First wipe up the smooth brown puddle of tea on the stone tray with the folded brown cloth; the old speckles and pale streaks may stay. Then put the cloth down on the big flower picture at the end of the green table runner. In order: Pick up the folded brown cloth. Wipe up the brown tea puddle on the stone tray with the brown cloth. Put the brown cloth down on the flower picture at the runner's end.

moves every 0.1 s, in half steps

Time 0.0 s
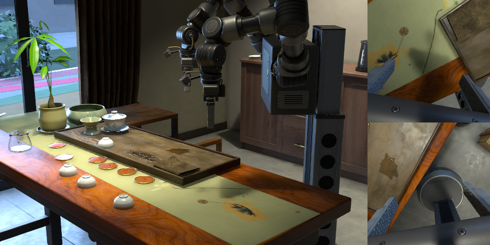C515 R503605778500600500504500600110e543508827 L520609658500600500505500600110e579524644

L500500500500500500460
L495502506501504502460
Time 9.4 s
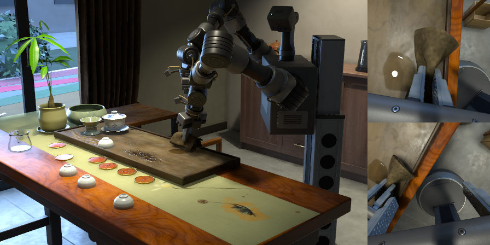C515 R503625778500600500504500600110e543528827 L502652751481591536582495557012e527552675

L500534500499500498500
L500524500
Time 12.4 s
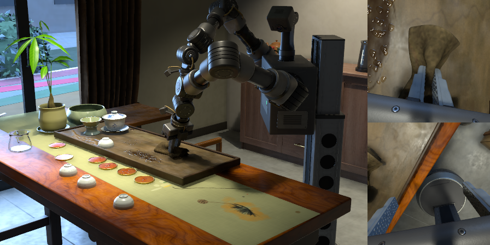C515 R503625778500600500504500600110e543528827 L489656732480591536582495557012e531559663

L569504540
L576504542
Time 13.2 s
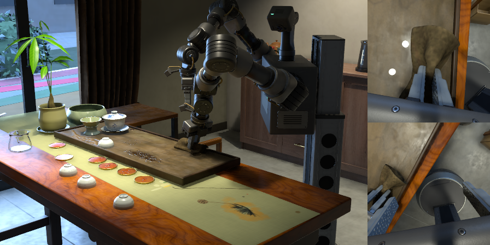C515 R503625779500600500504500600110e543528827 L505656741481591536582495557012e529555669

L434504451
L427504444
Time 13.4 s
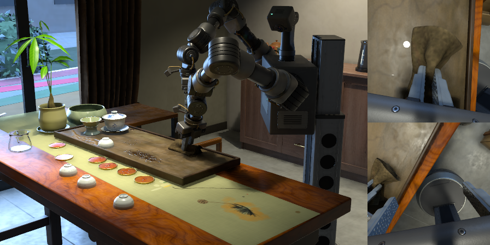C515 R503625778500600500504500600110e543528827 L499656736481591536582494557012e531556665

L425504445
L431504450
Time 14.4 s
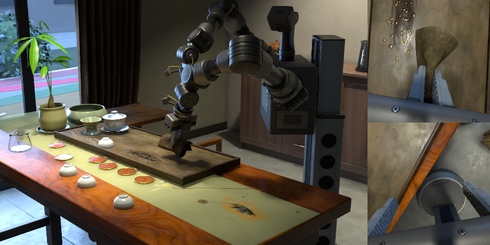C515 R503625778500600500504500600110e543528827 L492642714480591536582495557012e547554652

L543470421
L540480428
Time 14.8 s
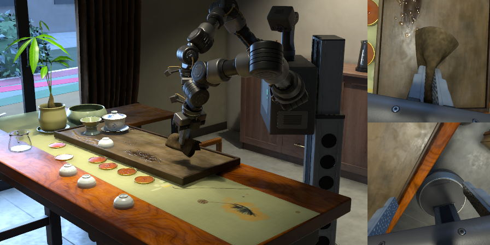C515 R503625778500600500504500600110e543528827 L499639701481591536582495557012e561556642

hold
hold
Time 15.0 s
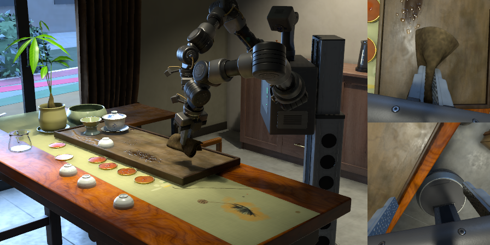C515 R503625778500600500504500600110e543528827 L500638700481591536582495557012e563557641

hold
hold
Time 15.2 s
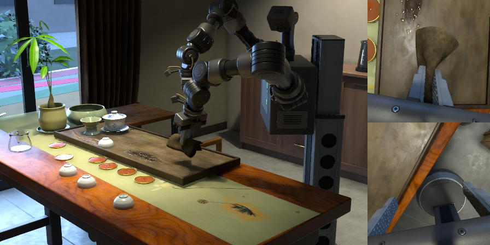C515 R503625778500600500504500600110e543528827 L500639700481591536582495557012e563557641

hold
hold
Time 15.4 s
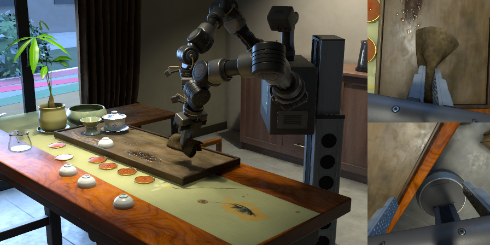C515 R503625778500600500504500600110e543528827 L500639700481591536582495557012e563557641

hold
hold
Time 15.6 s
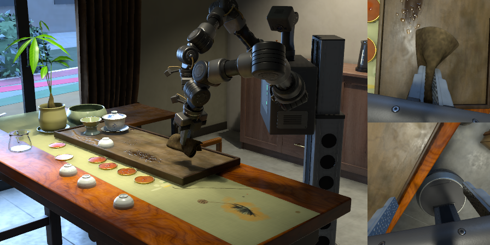C515 R503625778500600500504500600110e543528827 L500639700481591536582495557012e563557641

hold
L514502475
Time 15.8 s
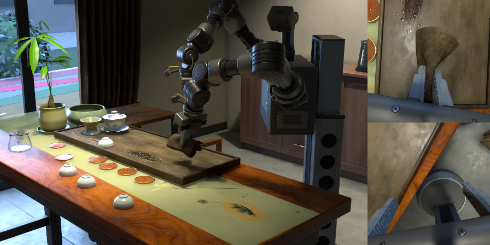C515 R503625778500600500504500600110e543528827 L500639700481591536582495557012e563557641

L528502449497498500500
L541504420497496500500
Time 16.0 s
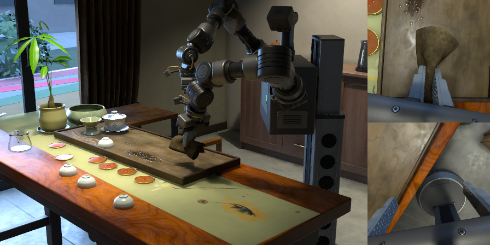C515 R503625778500600500504500600110e543528827 L503639694480592535581495558012e567559638

L550506404494496499500
L556508395496496498500
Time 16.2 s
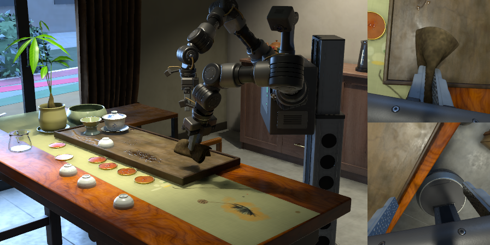C515 R503625778500600500504500600110e543528827 L508640684480592534581496559012e575565633

L554508399494496499500e574594456
L543506421496496498500
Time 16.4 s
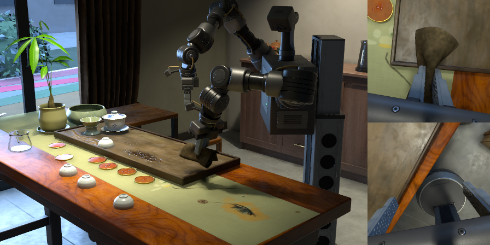C515 R503625778500600500504500600110e543528827 L513640674479592532580497560012e583574628

L531506447
L521504461496498498500
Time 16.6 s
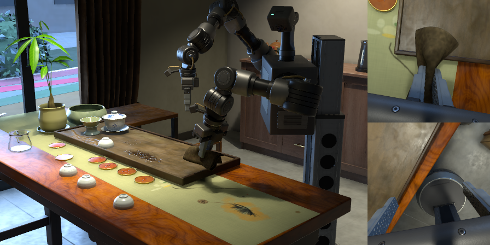C515 R503625778500600500504500600110e543528827 L516641670479593532579497561012e586582626

L519502465496498498500e511544492
L521502463496498498500e521516495
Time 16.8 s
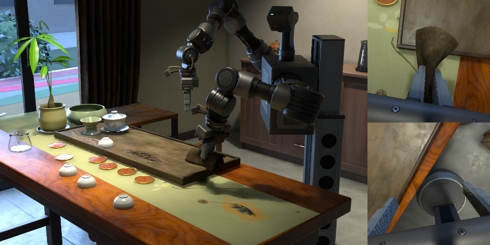C515 R503625778500600500504500600110e543528827 L517641666480593531579497561012e587587625

L525502456e539476500
L536504436496496498500e569424508
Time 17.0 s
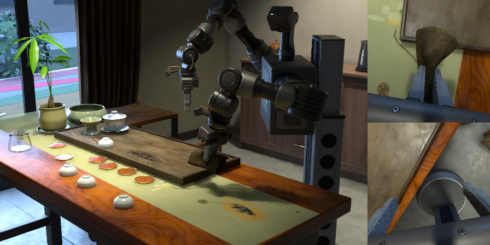C515 R503625778500600500504500600110e543528827 L520641662480593530579497562012e590586625

L546504416496494498500e583400518
L553506402494494499500e581412521
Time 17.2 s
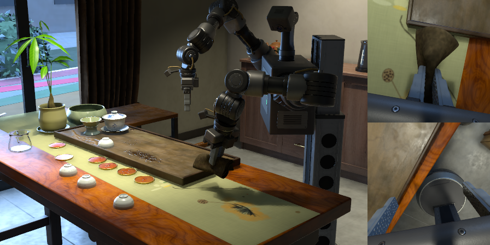C515 R503625778500600500504500600110e543528827 L525642653480594528577497563012e598576627

L554506399496496501500
L556510395496494501500
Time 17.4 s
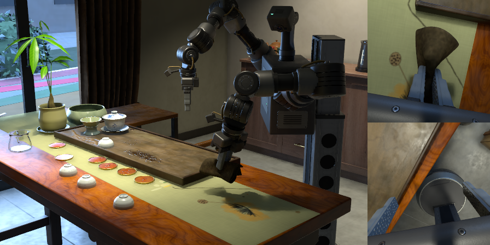C515 R503625778500600500504500600110e543528827 L530643643479594527577499564012e605570629

L554518396494494499500
L552534403494494499500
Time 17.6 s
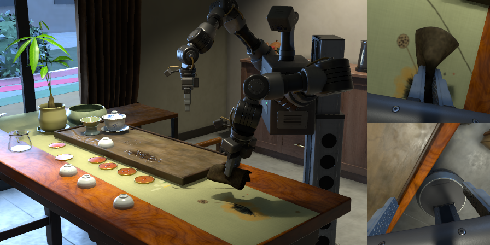C515 R503625778500600500504500600110e543528827 L536645633479595525575499566012e610567630

L545552415494496499500
L535564434
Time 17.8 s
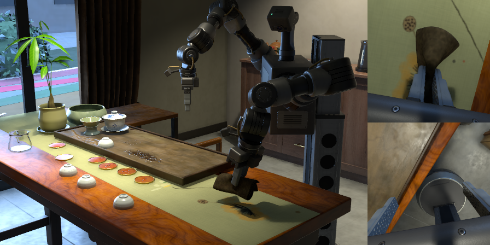C515 R503625778500600500504500600110e543528827 L540651624479595523574500567012e612567631

L526564453
L515554472499498498500
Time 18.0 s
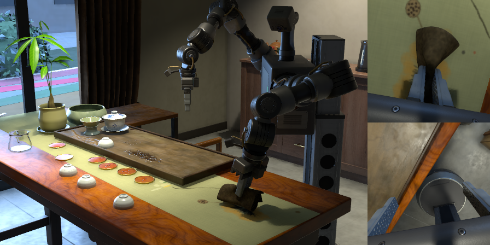C515 R503625778500600500504500600110e543528827 L542657620479595523574500567012e611569630

L509544484
L504530492
